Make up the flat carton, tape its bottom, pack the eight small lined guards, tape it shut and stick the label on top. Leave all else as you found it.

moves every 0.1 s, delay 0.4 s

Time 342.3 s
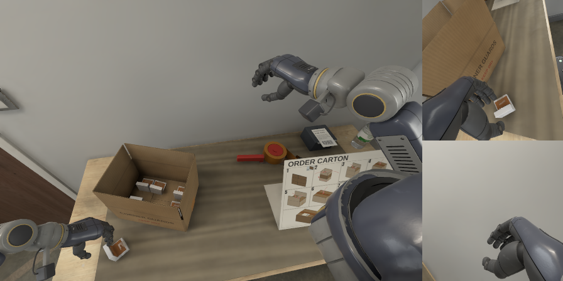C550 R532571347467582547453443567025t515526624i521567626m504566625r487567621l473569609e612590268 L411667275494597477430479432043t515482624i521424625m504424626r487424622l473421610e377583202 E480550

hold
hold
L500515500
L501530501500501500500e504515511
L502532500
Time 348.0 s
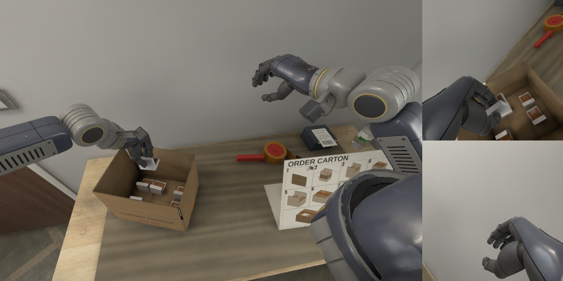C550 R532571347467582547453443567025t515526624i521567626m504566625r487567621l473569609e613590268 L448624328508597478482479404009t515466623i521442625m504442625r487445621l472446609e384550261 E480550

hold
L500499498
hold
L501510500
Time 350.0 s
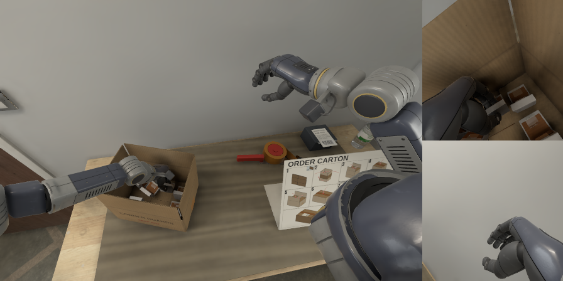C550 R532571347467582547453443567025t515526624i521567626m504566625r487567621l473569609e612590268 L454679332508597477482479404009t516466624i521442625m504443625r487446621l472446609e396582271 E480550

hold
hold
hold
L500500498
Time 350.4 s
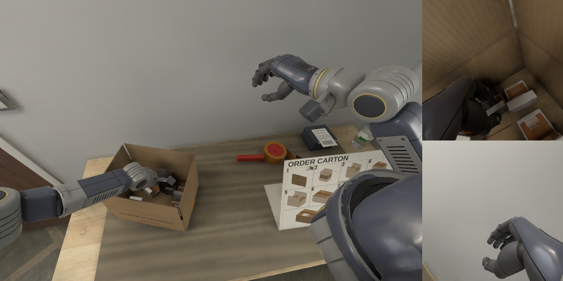C550 R532571347467582547453443567025t515526624i521567626m504566625r487567621l473569609e612590268 L454686333508597478482479404009t515467624i521443625m504443625r487446621l472446609e399587271 E480550

L501500498
hold
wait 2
Lt500495499i500502500m500501500
Lt500501500i500501500m500500501r500499500
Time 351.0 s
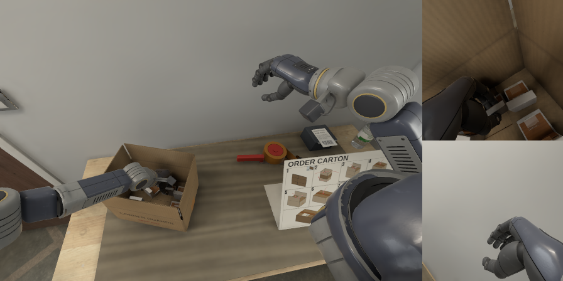C550 R532571347467582547453443567025t515526624i521567626m504566625r487567621l473569609e612590268 L454686333508597478482479404009t515467624i521443625m504443625r487446621l472446609e399587271 E480550

Lt500501500i500499500m500498500r500498500l500498500
Lt500502500i500497500m500497500r500497500l500497500
Lt500503500i500495500m500496500r500496500l500495500
L499499499t500505500i500493500m500492500r500490500l499490500
Lt500504500r500491501l500489500
Lt500502500r500493501l500491500
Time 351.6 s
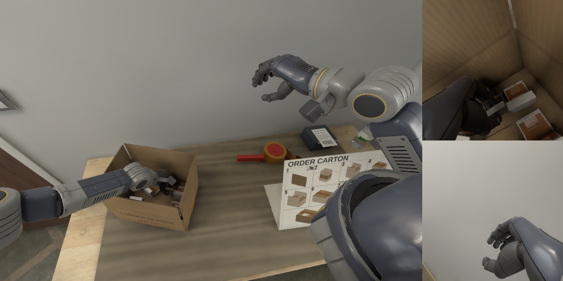C550 R532571347467582547453443567025t515526624i521567626m504566625r487567621l473569609e612590268 L454686333508597478482479404011t515468624i522442625m504442626r487445621l472446609e399587271 E480550

Li500498500
hold
L500487499
L499466498e489478500
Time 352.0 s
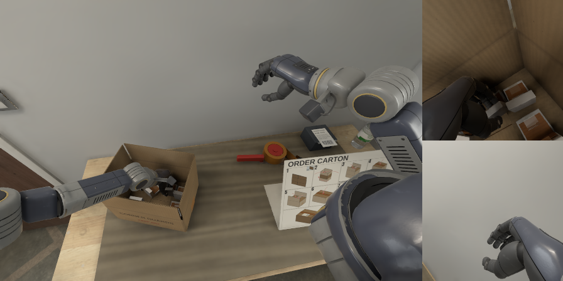C550 R532571347467582547453443567025t515526624i521567626m504566625r487567621l473569609e612590268 L454686332508597478482479404023t515473624i522435625m504434626r487436621l472435609e399587271 E480550

L497451497e484469498
L495448495e483465496
L494448493l501500500
L494447493
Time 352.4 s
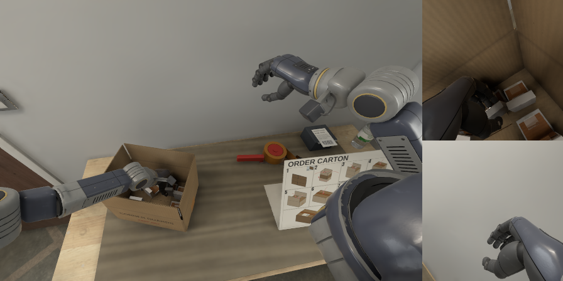C550 R532571347467582547453443567025t515526624i521567626m504566625r487567621l473569609e612590268 L454685332508597477482479404025t515473624i522433625m504433626r487433621l472431609e398586271 E480550

L494448493e487468490
L493448494e489467490
L493448494e491467489
L494448493e492469487
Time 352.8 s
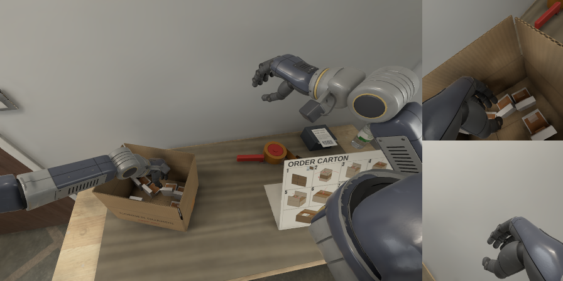C550 R532571347467582547453443567025t515526624i521567626m504566625r487567621l473569609e612590268 L452662331508597478482480404025t515473624i522433625m504433626r487433621l472431609e391572269 E480550

L496460494
L498481497
hold
hold
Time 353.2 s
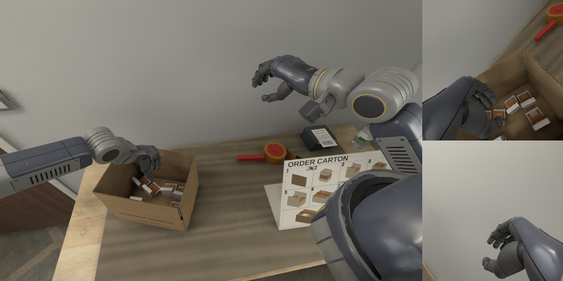C550 R532572347467582547453443567025t515526624i521567626m504566625r487567621l473569609e612591268 L450642329508597478482480404025t515473624i522433625m504433626r487433621l473431609e386558264 E480550

hold
hold
B500500499
B501496492
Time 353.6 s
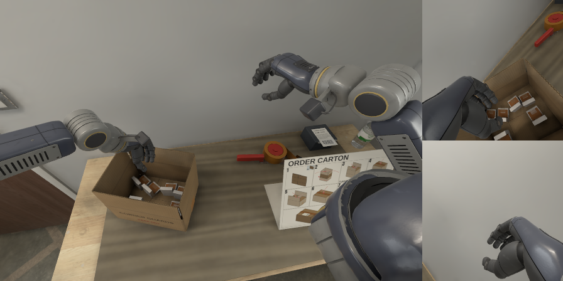C550 R532571347467582547453443567025t515526624i521567626m504566625r487567621l473569609e612590269 L448628328508597478482480404025t515473624i522433625m504433626r487433621l473431609e384551261 E480550

B502489478
B503481463
B505474450
B506469440
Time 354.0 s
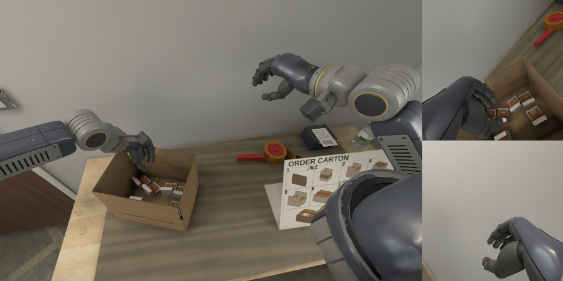C550 R532571347467582547453443567025t515526624i521567626m504566625r487567621l473569609e612590268 L448628328508597478482479404025t515473624i522433625m504433626r487433621l473431609e384551261 E480550

B505466433
B505464430
B505465431
B505468435
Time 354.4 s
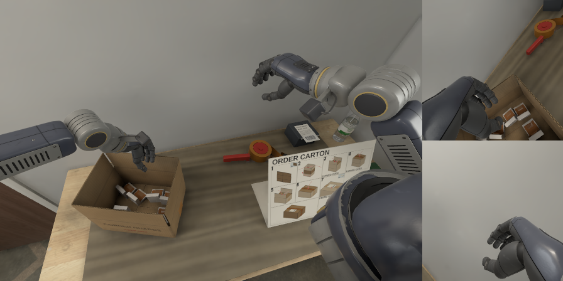C550 R532570348468582547453443567025t515526624i521567626m504566625r487567621l473569609e614590269 L449628328509597478482480404025t515473624i522433625m504433626r487433621l473431609e386551262 E480550

B504472443
B504477455
B503484469
B502492483
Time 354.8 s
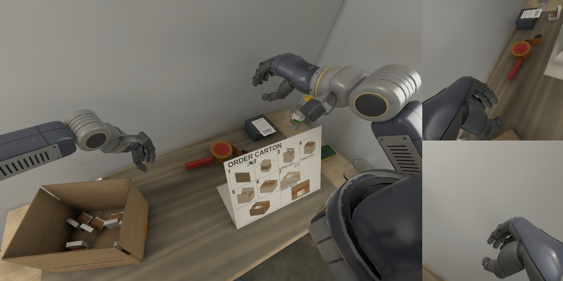C551 R532571347467582547453443567025t515526624i521567626m504566625r487567621l473569609e612590267 L448628327508597477482479404025t515473624i522433625m504433626r487433621l473431609e384551260 E480550

hold
hold
hold
hold
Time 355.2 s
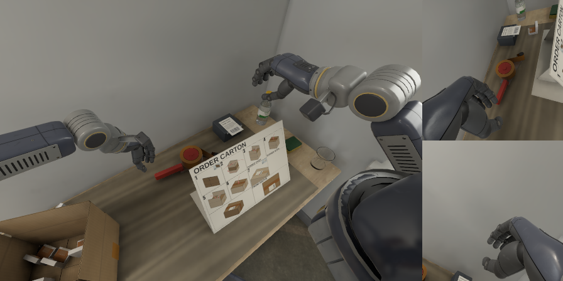C551 R531571347467582547453443567025t515526624i521567626m504566625r487567621l473569609e611590268 L447628327508597477482479404025t515473624i522433625m504433626r487433621l473431609e383551260 E480550

hold
R502500500 L484507496499492500500t500501500i499499500r500499500l500499500
L464515492498484499500i499498500m500499499r500498500l500498500
L455519490498482498500e486505477
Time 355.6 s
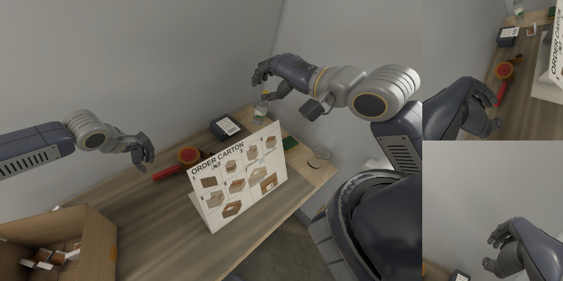C550 R531570347467582547453443567025t515526624i521567626m504566625r487567621l473569609e613590269 L448628328508597478482479404025t515473624i522433625m504433626r487433621l473431609e384551261 E480550

L455519490499482498500t500502500m500498500r500498500l500498500
L457518490499481499500
L459518491498481499500t500502500i500499500m500498500r500498500l500498500e491507481
L459518491498482499500r500499500e492506481
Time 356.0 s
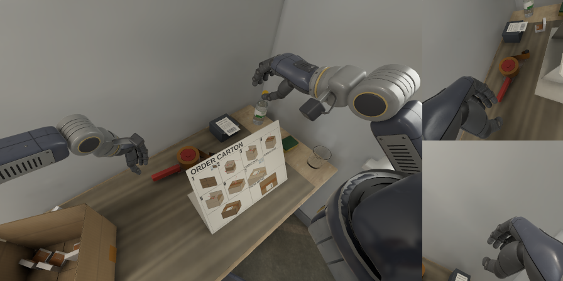C551 R532571347467582547453443567025t515526624i521567626m504566625r487567621l473569609e612590268 L440631326511597477493478403026t515474624i521432625m504433625r487432622l473430609e380553256 E480550

L459518491498482499500t500502500i500498500m500498500r500499500l500498500e494506484
L459518491498482499500r500499500
L458518491498481499500t500502500i500498500m500498500r500498500
L458518490498481499500
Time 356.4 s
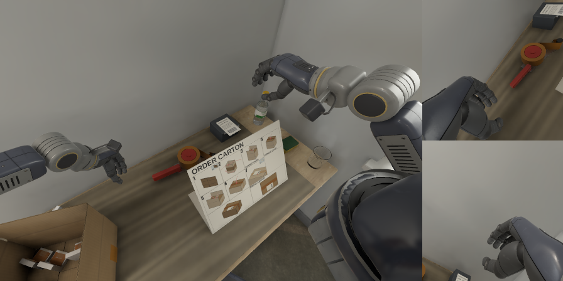C550 R532571347467582547453443567025t515526624i521567626m504566625r487567621l473569609e613590269 L425639323519596479517476404029t515476624i521431625m504431625r487430622l473428609e377555247 E480550

L458518490498482500500t500502500i500498500l500498500e497509488
L459518490498482500500m500499500r500499500e498507491
L459517491499482499500m500499500r500498500e499510493
L459518491499482499500i500499500m500499500r500499500e499512492
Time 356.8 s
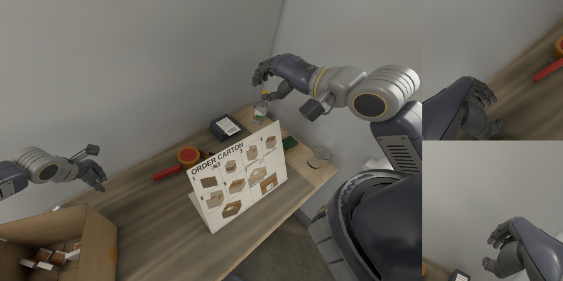C550 R532571347467582547453443567025t515526624i521567626m504566625r487567621l473569609e612590269 L404648319527595483545472415034t515478624i521429625m504429625r487428622l473426609e374559239 E480550

L459518490498482499500t500502500i500499500m500498500r500499500l500498500e500512497
L459518490498481499500i500499500r500499500e501514499
L459517491498481500500i500498500m500498500r500498500e501514500
L460518490498482499500e502515502
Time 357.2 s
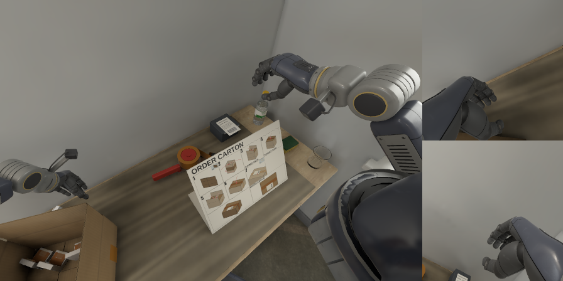C550 R532571347467582547453443567025t515526624i521567626m504566625r487567621l473569609e612590269 L386656316533594489566468432037t515479624i521427625m504427625r487427622l473425609e373564234 E480550

L460518490498482499500t501502500i500498500m500499500r500498500l500499500e503515504
L459517491499482500500e504515507
L463517491499483499500l500499500e505517509
L477509494499489500500
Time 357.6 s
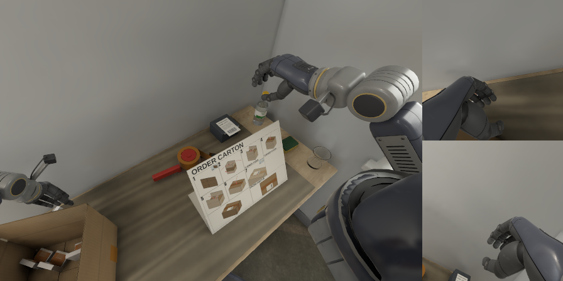C550 R532571347467582547453443567025t515526624i521567626m504566625r487567621l473569609e613590269 L370664313537593495580466451040t514481624i521426625m504425625r487425622l473423609e373570233 E480550

L493503498
hold
hold
L501498499
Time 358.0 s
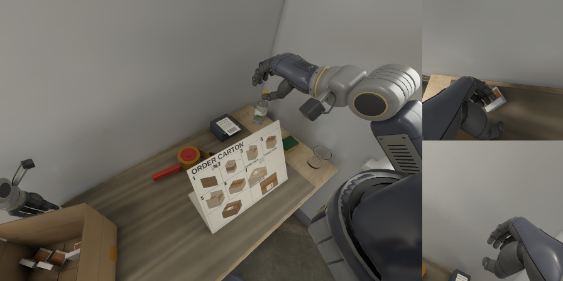C550 R532571347467582547453443567025t515526624i521567626m504566625r487567621l473569609e613590269 L351672309539592504590462478043t515482624i521424625m504424625r487423622l473422609e375576235 E480550

L500499499500500500500
L500508499
L501523499
L500530498500499500500
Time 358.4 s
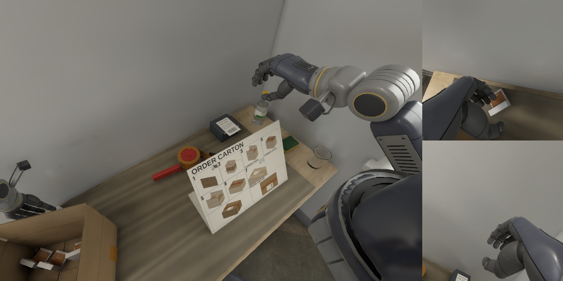C550 R532571347467582547453443567025t515526624i521567626m504566625r487567621l473569609e613590269 L349673308539592505591463481044t515483624i521424625m504424625r487423622l473422609e375577235 E480550

L500529498
L500520499
L501509499
hold
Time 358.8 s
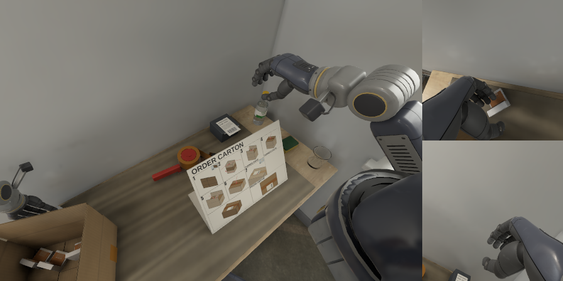C550 R532571347467582547453443567025t515526624i521567626m504566625r487567621l473569609e613590269 L349676308539592504591463481044t515483624i521424625m504424625r487423622l473422609e376580237 E480550

hold
Lt500492500i500508500m500508500r500509500l500509500
Lt500488500i500512500m500511500r500512500l500513500
Lt500489500i500512500m500511500r500512500l500513500
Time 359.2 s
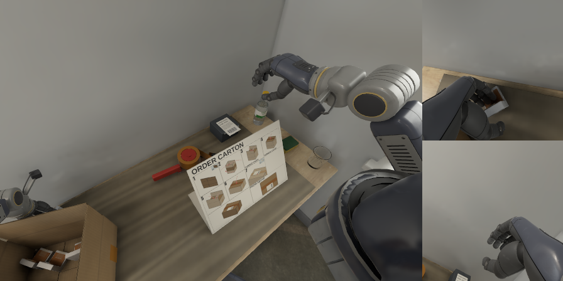C550 R532571347467582547453443567025t515526624i521567626m504566625r487567621l473569609e613590269 L349687308539592505591463482043t515483624i521424625m504425625r487423622l473422609e379587239 E480550

Lt500490500i500512500m500512500r500512500l500511500
Lt500491500i500505500m500504500r500505500l500505500
Lt500502500i500503500m500502500r500505500l500504500
Lt500497498i500502499m500500499r500504500l500503500
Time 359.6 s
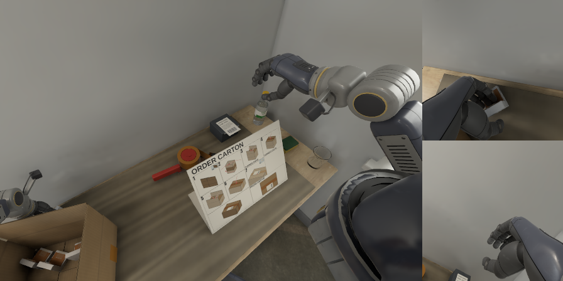C550 R532571347467582547453443567025t515526624i521567626m504566625r487567621l473569609e613590269 L349687308539592505591463482030t515476624i521431625m504431625r487431622l472430609e379587239 E480550

Lt500493497i500505498m500502499
Lt501489497i500505498m500502499
Lr501502499
Lt500490497i500505498m501503499r501503499l500501500
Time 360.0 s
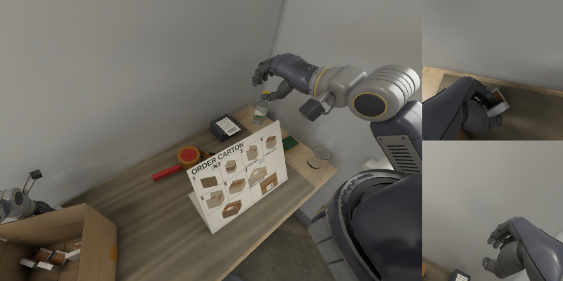C550 R532571347467582547453443567025t515526624i521567626m504566625r487567621l473569609e613590269 L349687308539592505591463482017t515470625i521438626m504438626r487440622l472439609e379587239 E480550

Li500506498
Lr500502499
Lt500491498r500502499
hold
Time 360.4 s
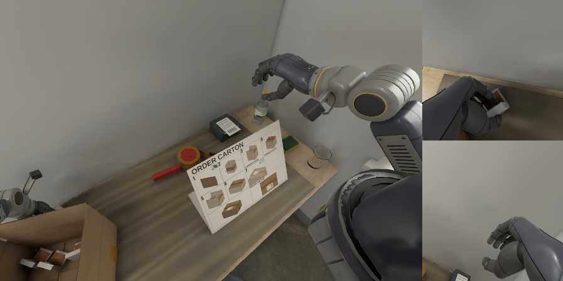C550 R532571347467582547453443567025t515526624i521567626m504566625r487567621l473569609e613590269 L349687308539592505591463482014t516469624i521440625m504439625r487443622l472442609e379587239 E480550

L501487500e496489497
L501465500e489474490
L501450497500501500500e486464483
L505447493500504500500e487463480
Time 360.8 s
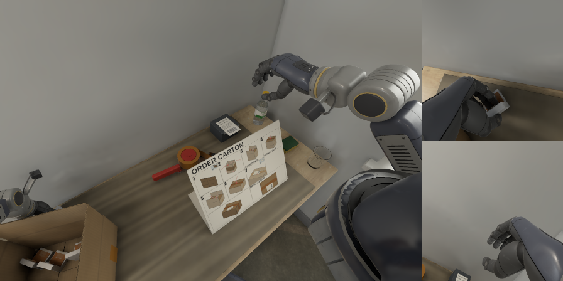C550 R532571347467582547453443567025t515526624i521567626m504566625r487567621l473569609e613590269 L349687308539592505591463482013t516468623i521440625m505440625r487444622l472443609e379587239 E480550

L508447490500506500500e489464479
L509447489500508499500e493465476
L510448489500509499500i499507498m500503499l500501500e495468478
L509448489500509500500e498468478
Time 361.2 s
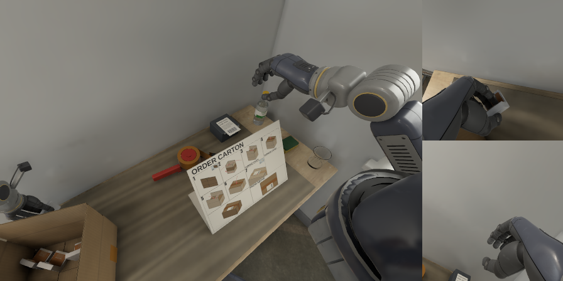C550 R532571347467582547453443567025t515526624i521567626m504566625r487567621l473569609e613590268 L349672307538592504591463481012t516467623i521440625m505440625r487444622l472443609e375577235 E480550

L510449488500508499500e500471479
L510447488500508499500e502471480
L511451487499509499500e504473480
L511454486499509499500e505475481
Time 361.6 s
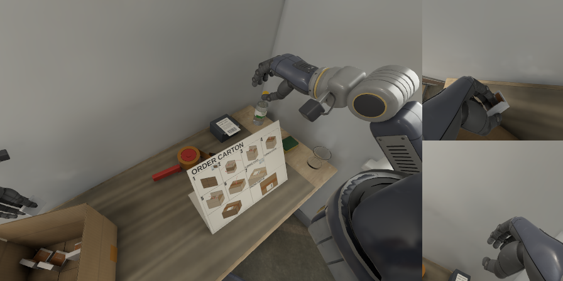C550 R532571347467582547453443567025t515526624i521567626m504566625r487567621l473569609e613589269 L353649303538592500588463471011t516467623i521440625m505440625r487444622l472443609e371561225 E480550

L513460485500510499500
L515468483500512500500
L516477480500514500500e505496477
L517485478500516499500
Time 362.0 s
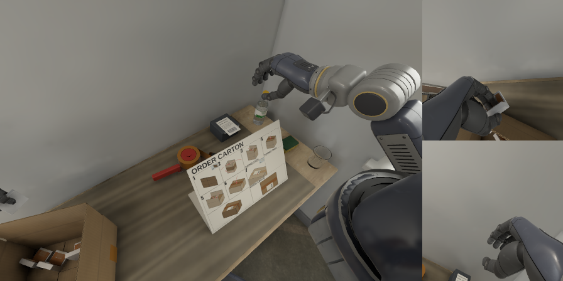C550 R532570347467582547453443567025t515526624i521567626m504566625r487567621l473569609e613589269 L357627297538592495584463460011t516467623i521441625m504441625r487444621l472444609e372548215 E480550

L519493477500518499500
L520498476500519500500
L520502475500518500500
L520505475500518499500e507504478
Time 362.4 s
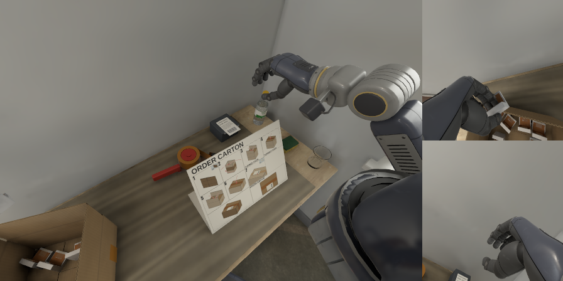C550 R532570347467582547453443567025t515526624i521567626m504566625r487567621l473569609e613589269 L363614290536592488575463445011t516467623i521441625m504441625r487444621l472444609e375542205 E480550

L521509475499518499500
L522514474499518500500
L522517473500518500500
L522518473500518500500e509512479
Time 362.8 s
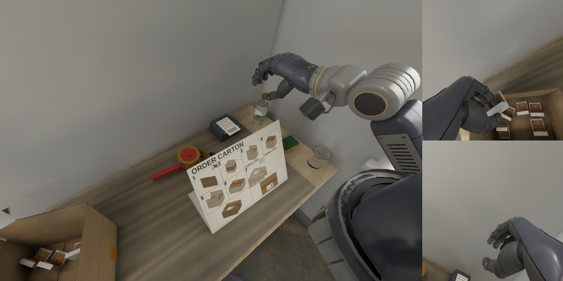C550 R532570347467582547453443567025t515526624i521567626m504566625r487567621l473569609e613589269 L372614279531592478557463426011t516467623i521441625m504441625r487444621l472444609e378544194 E480550

L517514479500514500500e507508486
L508506490500507499500e503503495
hold
Lt499492498m500504499
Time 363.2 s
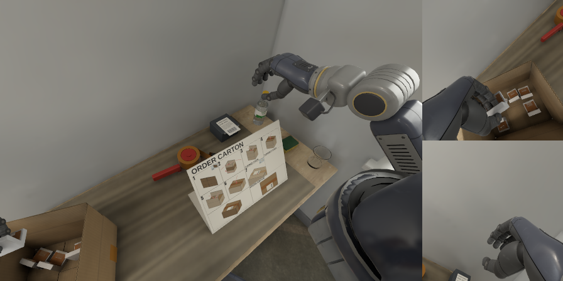C550 R532571348467582547453443567025t515526624i521567626m504566625r487567621l473569609e613590269 L381621267524592470534463414011t516467623i521441625m504441625r487444621l472444609e381548184 E480550

hold
L502511498
L505530495
L507544493
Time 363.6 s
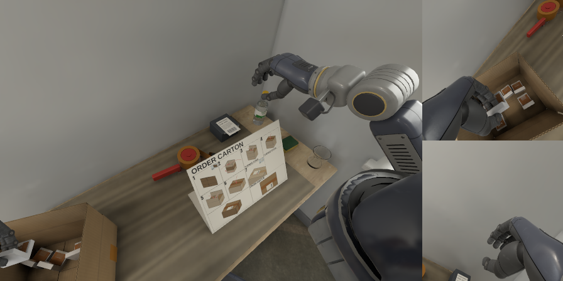C550 R532571348467582547453443567025t515526624i521567626m504566625r487567621l473569609e612590269 L384623264522592468525463411011t516467623i521441625m504441625r487444621l472444609e383550181 E480550

L507548494e497523502
Re500501500 L506548495500500501500e498522504
L506547495e499526502
L507547494e501529502
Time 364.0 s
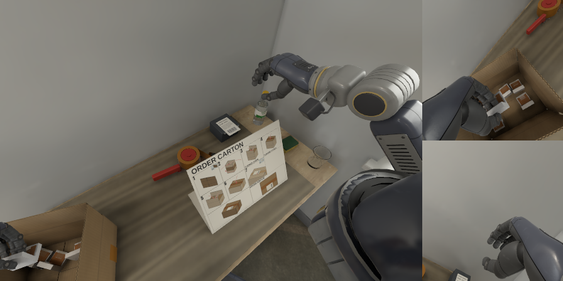C550 R532571348467582547453443567025t515526624i521567626m504566625r487567621l473569609e612590269 L384630263522592467525462411010t516467624i521441625m504441625r487444621l472444609e382553180 E480550

L507547493e502528502
L507544494e502526504
L505538496
L502532498
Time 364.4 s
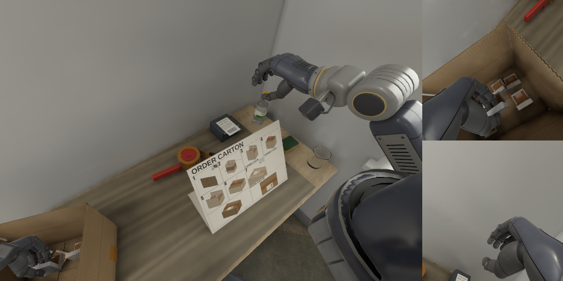C550 R532571348467582547453443567025t515526624i521567626m504566625r487567621l473569609e613590269 L388654261522592467525462411010t516467624i521441625m504441625r487444621l472444609e382564182 E480550

L501528499
L500526499
L500525499
L500519499
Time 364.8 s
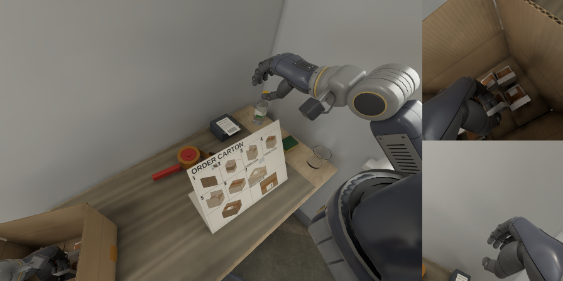C550 R532570348467582547453443567025t515526624i521567626m504566625r487567621l473569609e613590269 L390670259522592467525462411010t516467624i521441625m504441625r487444621l472444609e382576184 E480550

L501509499
Lt501491498i500504500l500501500
hold
hold
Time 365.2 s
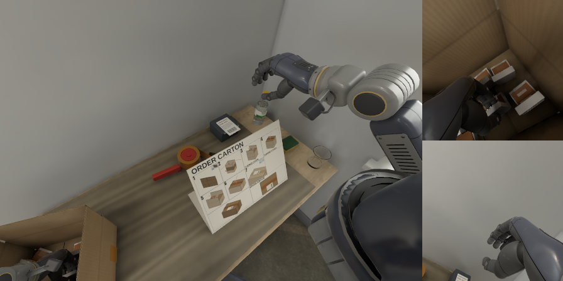C550 R532570348467582547453443567025t515526624i521567626m504566625r487567621l473569609e613590269 L390684259522592467525462411009t515467624i521442625m504442625r487445621l472444609e384584186 E480550

Lt501495498i500502499m500501499
Lt500500499i500500499m500501500l500499500
Lt500501500i500498500m500498500r500498500l500498500
Lt500502500i500497500m500497500r500497500l500496500
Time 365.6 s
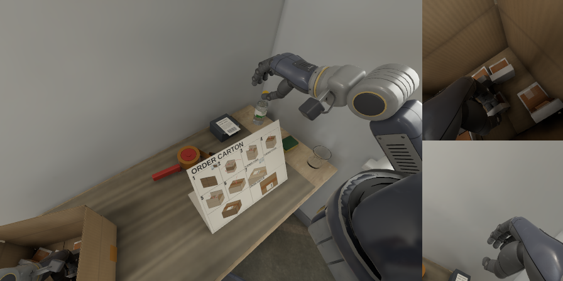C550 R532571348467582547453443567025t515526624i521567626m504566625r487567621l473569609e612590270 L390685259521592467526463411010t515468624i521443625m504443624r487445621l472445609e384586186 E480550

Lt500503500i500495500m500495500r500495500l500495500
Lt500504500i500494500m500493501r500490500l500492500
Lt500503500i500494500m500494501l500491500
Lt500501500r500494501l500492500
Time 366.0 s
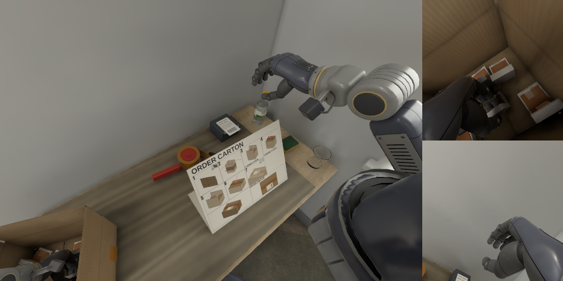C550 R532571348467582547453443567025t515526624i521567626m504566625r487567621l473569609e612590269 L390685259521592467526463411013t515470624i521442625m504442624r487444621l472443609e384586186 E480550

Lm500498500
Lr500499500
L500487499
L499466500e495477494
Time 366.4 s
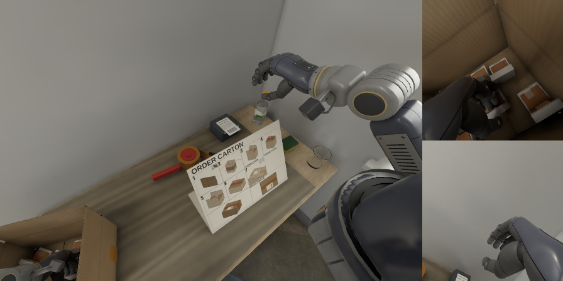C550 R532570348467582547453443567025t515526624i521567626m504566625r487567621l473569609e613590269 L390685259521592467526462411023t515473624i521435625m504435625r487435621l472434609e384586186 E480550

L498452501e494468492
L496448503e495468494
L495447504e496467494
L494448505e496466497
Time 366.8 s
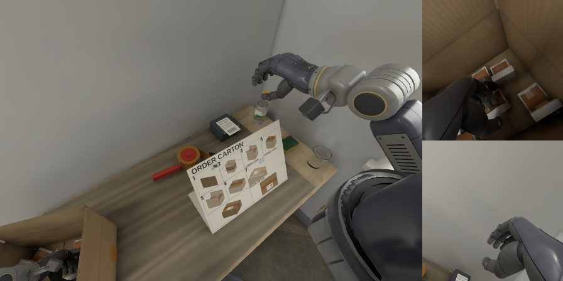C550 R532570348467582547453443567025t515526624i521567626m504566625r487567621l473569609e613590269 L390683259521592467526462411025t515473624i521434625m504434625r487433621l472431609e384584186 E480550

L494448505
L494448505
L494448504
L494448504e502471499
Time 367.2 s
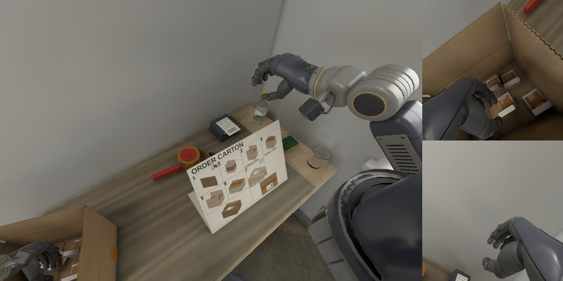C550 R532571348467582547453443567025t515526624i521567626m504566625r487567621l473569609e612590269 L388658261521592468526463411025t515473624i521434625m504434625r487433621l472431609e382570183 E480550

L495460503
L498481501
hold
hold
